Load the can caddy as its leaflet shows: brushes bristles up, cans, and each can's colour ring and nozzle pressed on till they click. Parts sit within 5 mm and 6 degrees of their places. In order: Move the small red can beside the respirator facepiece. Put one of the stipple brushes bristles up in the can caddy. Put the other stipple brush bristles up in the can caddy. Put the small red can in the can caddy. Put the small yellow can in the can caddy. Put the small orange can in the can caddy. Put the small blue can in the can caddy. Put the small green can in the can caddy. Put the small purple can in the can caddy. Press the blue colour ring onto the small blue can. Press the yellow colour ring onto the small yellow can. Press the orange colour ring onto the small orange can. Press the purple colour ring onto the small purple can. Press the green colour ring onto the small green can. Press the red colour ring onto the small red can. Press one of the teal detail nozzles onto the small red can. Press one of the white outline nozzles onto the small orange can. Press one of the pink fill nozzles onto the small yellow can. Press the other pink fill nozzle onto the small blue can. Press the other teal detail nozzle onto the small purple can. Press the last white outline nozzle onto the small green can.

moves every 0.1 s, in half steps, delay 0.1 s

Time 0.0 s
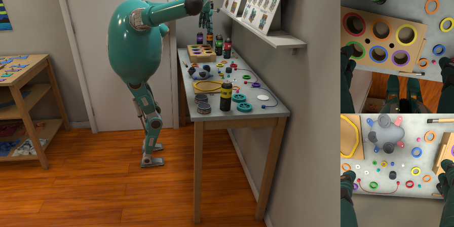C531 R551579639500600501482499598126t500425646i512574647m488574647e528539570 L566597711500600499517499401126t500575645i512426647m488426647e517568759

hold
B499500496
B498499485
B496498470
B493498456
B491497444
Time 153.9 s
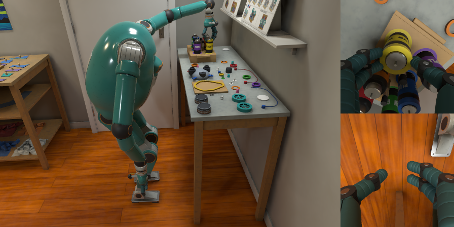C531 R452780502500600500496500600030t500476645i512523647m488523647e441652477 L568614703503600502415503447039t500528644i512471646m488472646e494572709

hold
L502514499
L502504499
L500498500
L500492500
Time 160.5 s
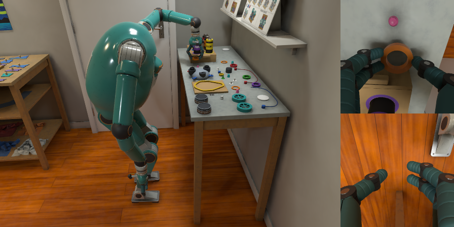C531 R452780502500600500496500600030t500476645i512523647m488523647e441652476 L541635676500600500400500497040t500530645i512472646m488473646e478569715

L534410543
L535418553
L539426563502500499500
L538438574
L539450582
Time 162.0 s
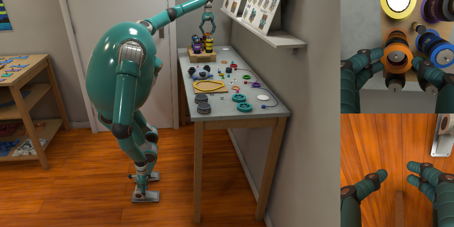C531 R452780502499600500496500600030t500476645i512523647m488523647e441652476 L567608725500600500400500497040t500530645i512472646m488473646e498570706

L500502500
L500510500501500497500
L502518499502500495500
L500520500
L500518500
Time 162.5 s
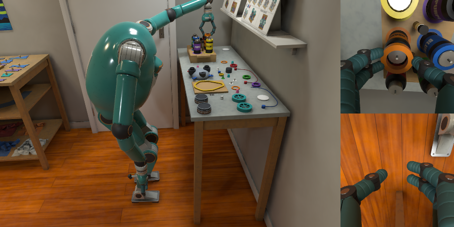C531 R452780502499600500496500600030t500476645i512523647m488523647e441652476 L568610725502600501400502497040t500530645i512472646m488473646e496571707

L500512500
hold
hold
hold
L500506500
L500514500
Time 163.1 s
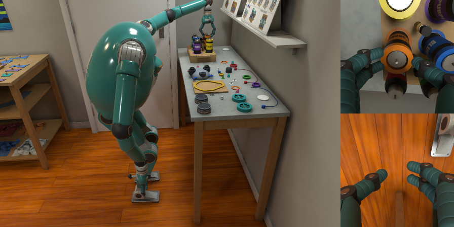C531 R452780502499600500496500600030t500476645i512523647m488523647e441652476 L567612725502600501400502497040t500530645i512472646m488473646e495572708

L500516500
L500514500
L502520499
L502524499
hold
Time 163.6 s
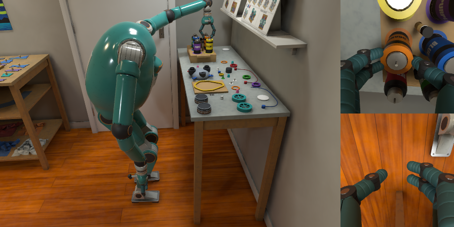C531 R452780502500600500496500600030t500476645i512523647m488523647e441652476 L567614725503600501400503497040t500530644i512472646m488473646e495572708

hold
L502514499
L502504499
L502498499
L500492500
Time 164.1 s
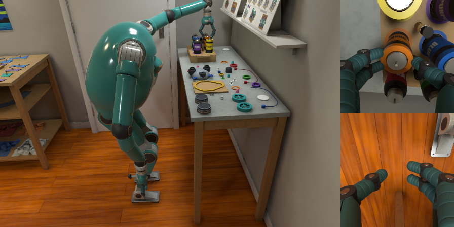C531 R452780502499600500496500600030t500476645i512523647m488523647e441652476 L567614724503600501400503497040t500530644i512472646m488473646e495573708

L500490500
hold
hold
hold
L500502500
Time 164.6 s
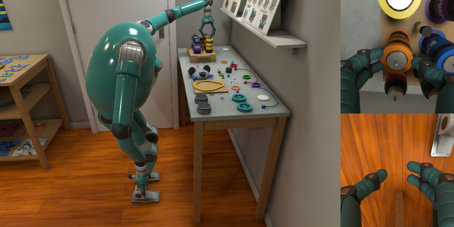C531 R452780502500600500496500600030t500476645i512523647m488523647e441652476 L567613725502600501400502497040t500530644i512472646m488473646e495572708

L500506500t500477493i500519495m500519495
Lt500492499i500507499m500506499
Lt500501500i500499500m500499500
Lt500502500i500498500m500498500
Lt500502500i500497500m500497500
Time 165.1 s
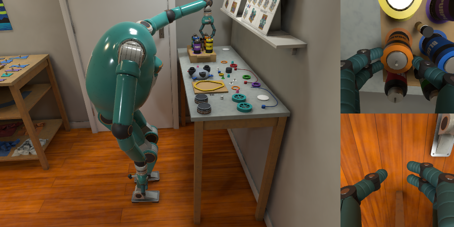C531 R452780502499600500496500600030t500476645i512523647m488523647e441652476 L568614725502600501400502497043t500531645i512471647m488471647e495572708

Lt500503500i500496500m500496500
Lt500506500i500494500m500493500
Lt500504500
L500502500
hold
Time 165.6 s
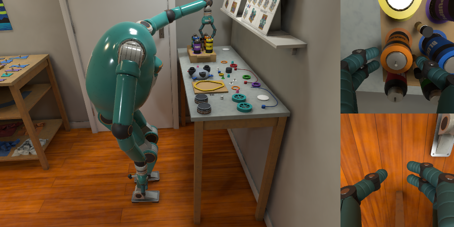C531 R452780502499600500496500600030t500476645i512523647m488523647e441652476 L568614725502600501400502497056t500537645i512464647m488464647e495572708

hold
hold
L500480500
L499460496
L501456478500504500500
L502464457501510502500
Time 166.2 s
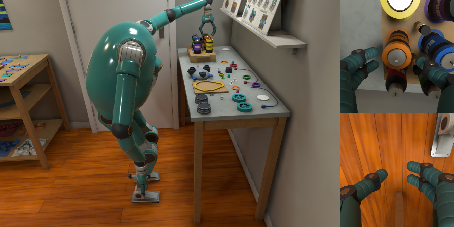C531 R452780502499600500496500600030t500476645i512523647m488523647e441652476 L567610724502600501400502497057t500537645i512464647m488463647e496571708

L502484427499512503500
L505504405498512501500e497498503
L504516397500512500500
L503522398500512500500
L503530399498512501500
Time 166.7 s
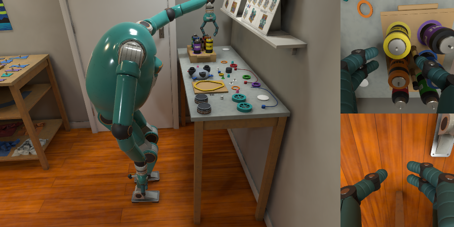C531 R452780502499600500496500600030t500476645i512523647m488523647e441652476 L568607704502600501400502508057t500537645i512464647m488463647e496570707

L503536399499512503500
L504540401499512503500
L505546403498512501500
L504550408498510501500
L503552410498510501500
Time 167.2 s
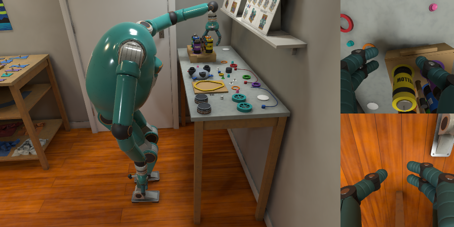C531 R452780502499600500496500600030t500476645i512523647m488523647e441652476 L569617676501600501402501519057t500537645i512464647m488463647e502576704

L503552412498510501500
L502550415499510503500
L502542432500508500500
L502530451500506500500e517512481
L500516475
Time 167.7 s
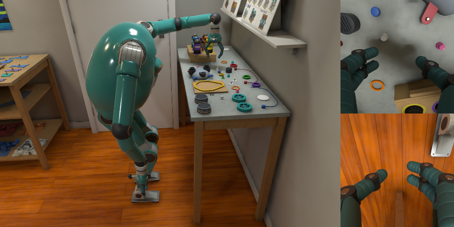C531 R452780502499600500496500600030t500476645i512523647m488523647e441652476 L569630653500600501404500528057t500537645i512464647m488463647e510585697

hold
hold
hold
hold
B501497495
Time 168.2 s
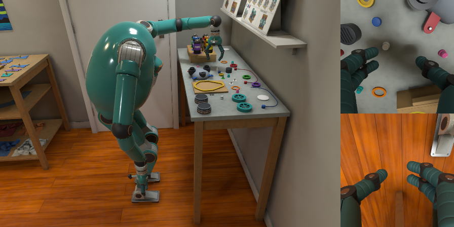C531 R452780502499600500496500600030t500476645i512523647m488523647e441652476 L569632650500600500404500529057t500537645i512464647m488463647e512585696

B501490486
B502483476
B503477468
B503473461
B504470457
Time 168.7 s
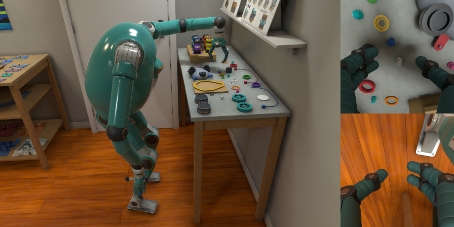C531 R448780495499600500503500600030t500476645i512523647m488523647e435652470 L575632634500600500407500536057t500537645i512464647m488463647e520585684

B504467454
B504466452
B503468454
B503470457
B503474463
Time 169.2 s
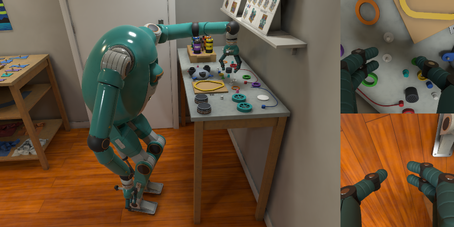C531 R435780476499600500521500598030t500476645i512523647m488523647e418652454 L584632591500600501414500551057t500537645i512464647m488463647e540585650

B503479470
B502485478
B501492487
hold
hold
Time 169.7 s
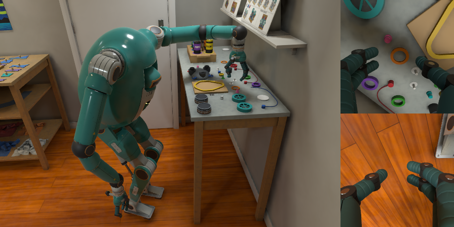C531 R426780467500600500531500595030t500476645i512523647m488523647e407652446 L586632565500600501420499560057t500537645i512464647m488463647e548585629

hold
hold
L499500498
hold
hold
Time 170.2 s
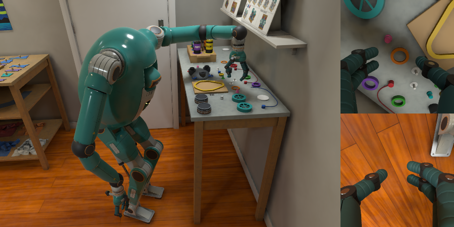C531 R426780467499600500531500595030t500476645i512523647m488523647e407652447 L586632566500600500420500560057t500537645i512464647m488463647e548585629

L523502505501500497500
L545508508504502492500
L559516511507504483500
L567526515509504476500
L567542517505504479500
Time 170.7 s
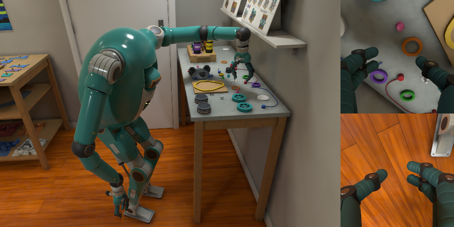C531 R426780467499600500531500595030t500476645i512523647m488523647e407652447 L597635568509600504421505562057t500537645i512464647m488463647e549585627

L562554514502502489500
L556550510499500503500
L546538503496498514500
L532520500492496520500
L517508500492496520500
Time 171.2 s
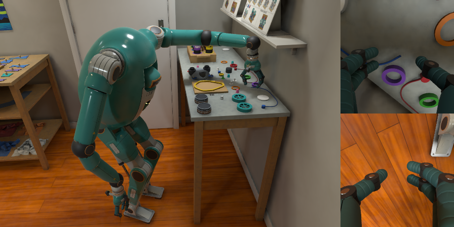C531 R426780467499600500531500595030t500476645i512523647m488523647e407652447 L612647570508600503422504562057t500537645i512464647m488463647e551591620

L506500500494496513500
hold
hold
hold
L512504517
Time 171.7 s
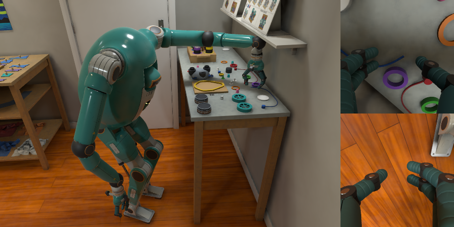C531 R426780467499600500531500595030t500476645i512523647m488523647e407652447 L613647570500600500420500560057t500537645i512464647m488463647e553591614

L524506532
L524508534
L521508529502502499500
L516506522
L512506515t500496501i500504500m500504500
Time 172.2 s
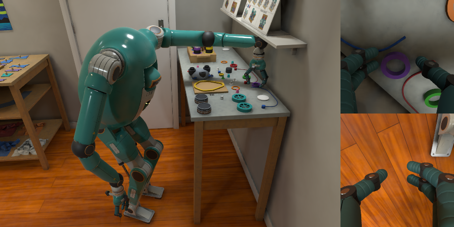C531 R426780467499600500531500595030t500476645i512523647m488523647e407652447 L618649577500600500420500561057t500537645i512464647m488463647e553591614

L509506514t500495501i500505500m500505500
L508506512i500505500m500505500
L505504507t500495500i500505500m500505500
Lt500494500i500505500m500505500
Li500505500m500505500
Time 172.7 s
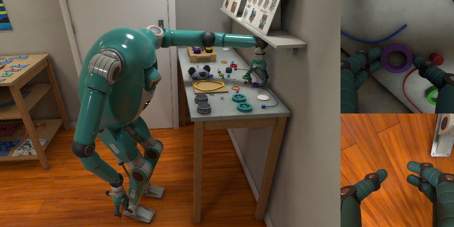C531 R426780467499600500531500595030t500476645i512523647m488523647e407652447 L620650580500600500421500561046t500532646i512469647m488469647e553591613

Lt500499500i500502500m500501500
L502504499t500488497i500509498m500509498
Lt500476492i500517495m500518495
Lt500467486i500524492m500524492
Lt500469487m500524492
Lt500469487i500525492m500525492
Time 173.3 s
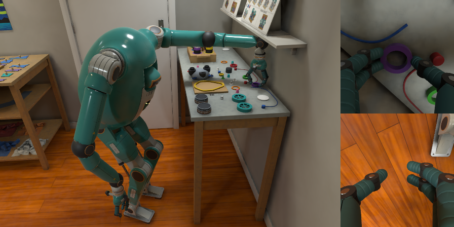C531 R426780467499600500531500595030t500476645i512523647m488523647e407652447 L621650580500600500421500561040t500529645i512472646m488471646e553591612

hold
L497502499
L494496494
L488490485
L479488469
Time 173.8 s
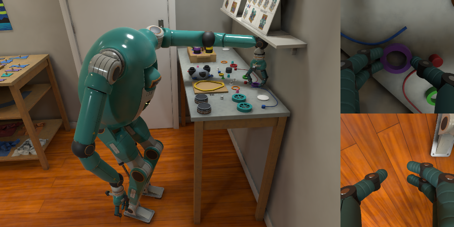C531 R426780467499600500531500595030t500476645i512523647m488523647e407652447 L620650579500600501420500561039t500528645i512472646m488471646e553591613

L469490454e496496508
L459494442501502496500e496498514
L452492434502506489500e495500517
L440486430504510486500
L435474436504510488500
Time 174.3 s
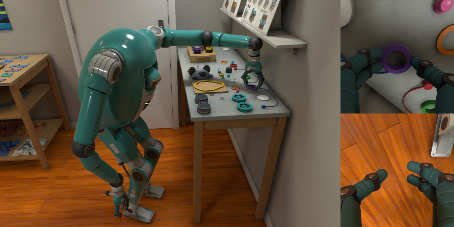C531 R426780467500600500531500595030t500476645i512523647m488523647e407652446 L609647564506600502423504563039t500528645i512472646m488471646e552591616

L437456471502506495500
L445436513500504500500
L456428545499502503500
L465430565500500506500
L473436575
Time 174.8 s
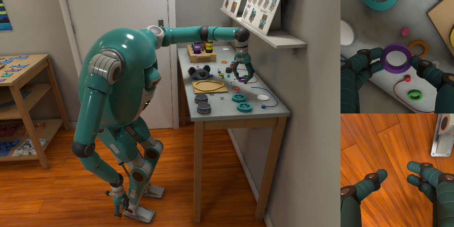C531 R426780467500600500531500595030t500476645i512523647m488523647e407652447 L594632565511599503426506567039t500528645i512472646m488471646e550586625

L475440581500498506500
L474446583498498507500
L473448586498498507500
L471452586e448456563
L468458585499500504500
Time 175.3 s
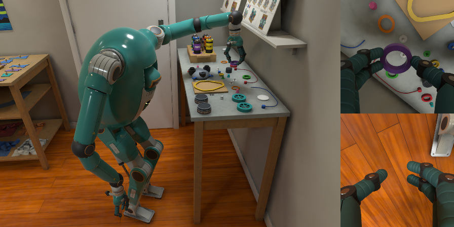C531 R426780467500600500531500595030t500476645i512523647m488523647e407652447 L587616588506600502425503566039t500528645i512472646m488471646e540576642

L464462586499500504500
L461468588499500504500
L456470587499498504500
L454472586499498504500
L455472585499500503500
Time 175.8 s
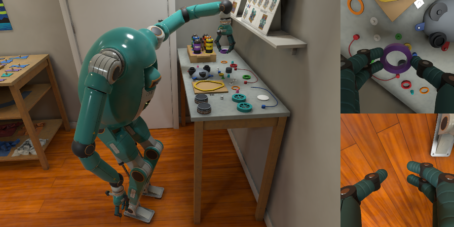C531 R426780467500600500531500595030t500476645i512523647m488523647e407652447 L576606612502600501424501565039t500528645i512472646m488471646e521563658

L459474582499500503500
L468476566
L478480548499500503500
L490490525
hold
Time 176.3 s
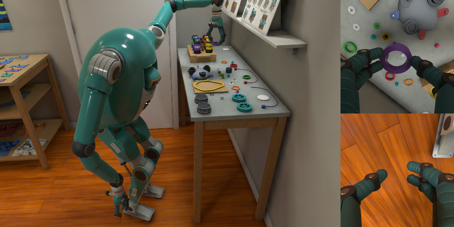C531 R426780467500600500531500595030t500476645i512523647m488523647e407652447 L567600630501600500424501565039t500528645i512472646m488471646e501549664

hold
hold
hold
B501504505
B503510513
B504516522
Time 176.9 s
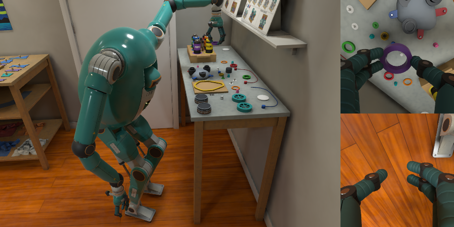C531 R426780468500600500530500595030t500476645i512523647m488523647e408652447 L567600631500600500424500565039t500528645i512472646m488471646e500549664

B506522530
B507527536
B508531541
B508533544
B508534546
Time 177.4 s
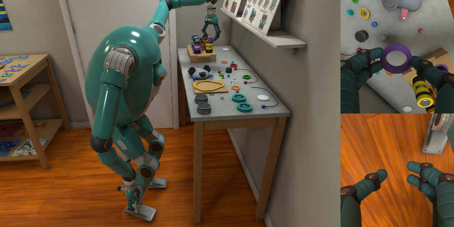C531 R442780478499600500519500598030t500476645i512523647m488523647e426652455 L562600657500600500417500555039t500528645i512472646m488471646e492549682

B508533545
B508532544
B507529539
B506524533
B505518526
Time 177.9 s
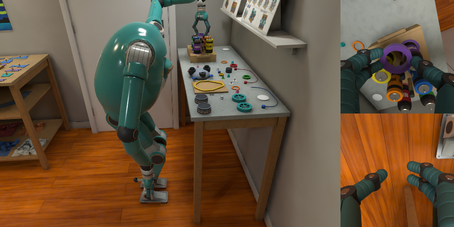C531 R462780496499600500502500600030t500476645i512523647m488523647e450652471 L550600693500600500408500540039t500528645i512472646m488471646e476549705

B503513518
B502507509
hold
hold
hold
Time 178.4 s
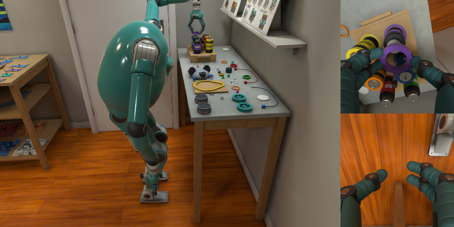C531 R469780503499600500496500600030t500476645i512523647m488523647e458652477 L545600705500600500406500535039t500528645i512472646m488471646e470549713

hold
hold
hold
hold
L502516499
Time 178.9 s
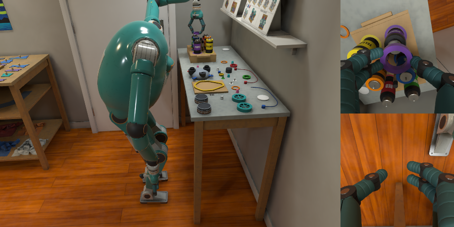C531 R468780502499600500496500600030t500476645i512523647m488523647e458652477 L545600704500600500406500535039t500528645i512472646m488471646e470549713

L502532499t500470488
L504534499
L504528499
L502516499
L500504500
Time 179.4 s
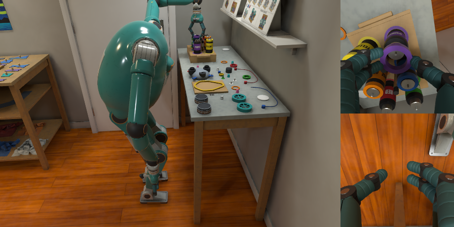C531 R468780502499600500496500600030t500476645i512523647m488523647e458652477 L545607704500600500406500535039t500528645i512472646m488471646e471549713

hold
hold
L499510498499500498500
L499518496501500496500
L499520496
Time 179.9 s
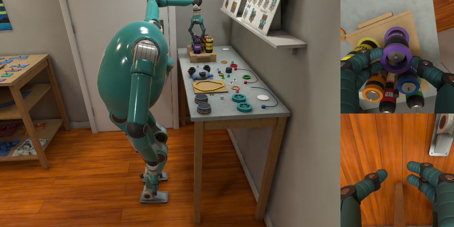C531 R468780502499600500496500600030t500476645i512523647m488523647e458652477 L545609703501600500406501535039t500528645i512472646m488471646e470549713

L501518497
hold
L500504500
hold
L500500500
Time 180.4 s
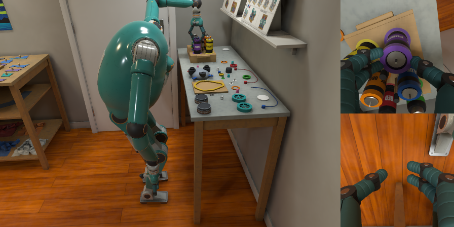C531 R469780503499600500496500600030t500476645i512523647m488523647e458652477 L545612703502600500406502535039t500528645i512472646m488471646e470548712

hold
L500506500
L500512500
L500516500
L500516500
L500518500
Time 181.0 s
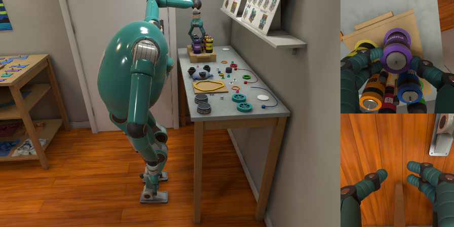C531 R469780503499600500496500600030t500476645i512523647m488523647e458652477 L545614703502600500406502535039t500528645i512472646m488471646e470548712

L500524500
hold
hold
L500512500
L500504500
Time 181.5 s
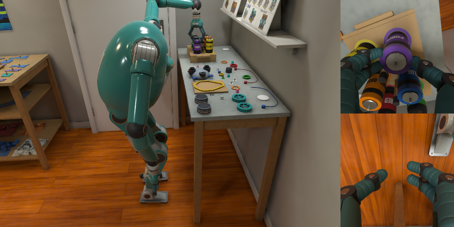C531 R468780502499600500496500600030t500476645i512523647m488523647e458652477 L545614703503600501406503535039t500528645i512472646m488471646e470548712

L500496500
L499490498
L499490498
hold
hold
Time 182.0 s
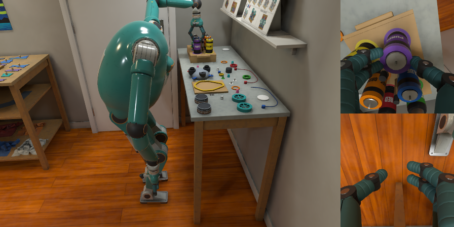C531 R469780502500600500496500600030t500476645i512523647m488523647e458652477 L545613703502600500406502535039t500528645i512472646m488471646e470548712

hold
L501502502
L500506500t500476492i500519495m500519495
Lt500492498i500507499m500507499
Lt500501500i500499500m500499500
Lt500502500i500498500m500498500
Lt500502500i500497500m500497500
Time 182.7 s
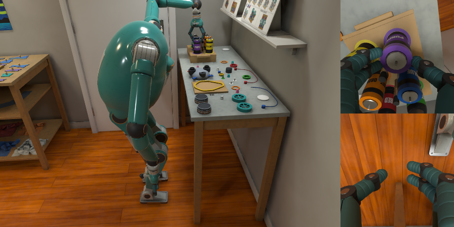C531 R469780502499600500496500600030t500476645i512523647m488523647e458652477 L545614703502600500406502535044t500531645i512470647m488469647e470548712

Lt500503500i500496500m500496500
Lt500507500i500494500m500494500
hold
Lm500498500
hold
hold
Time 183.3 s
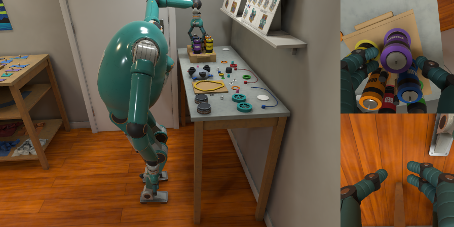C531 R468780503499600500496500600030t500476645i512523647m488523647e458652477 L545613703502600500406502535057t500538645i512463647m488463647e470548712

hold
L500480500
L502462499t500502501i500498500m500498500
L504456492501502497500
L510464480504506492500t500502500
L527482457504508488500
